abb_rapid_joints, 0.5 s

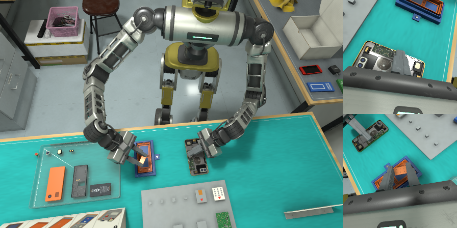R joints 43 43 -34 84 -88 75 -54, 527 -191 80, 20 69 -70, 96 -27 0, 29. L joints 25 16 -31 102 -129 74 -30, 469 6 24, 28 -66 -69, -92 -38 0, 0. Torso joints 369. Base. Camera 738 -104 840, -48 2 -88, -7 100 6
T_ROB_R: MoveAbsJ [43.3,43.1,-34.4,84.0,-88.2,75.4,-54.4], vmax, fine, tool0;
T_ROB_R: g_MoveTo 28.6;
T_ROB_L: MoveAbsJ [24.8,16.1,-30.5,101.7,-128.7,73.9,-30.2], vmax, fine, tool0;
T_ROB_L: g_MoveTo 0.0;
Set_torso [368.7];
Set_base [0.0,0.0,0.0];

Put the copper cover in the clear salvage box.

T_ROB_R: MoveAbsJ [33.5,55.8,-26.7,87.9,-88.3,64.6,-44.3], vmax, fine, tool0;
T_ROB_R: g_MoveTo 0.4;
T_ROB_L: MoveAbsJ [24.8,16.0,-31.0,100.7,-129.2,74.1,-30.3], vmax, fine, tool0;
T_ROB_L: g_MoveTo 0.5;
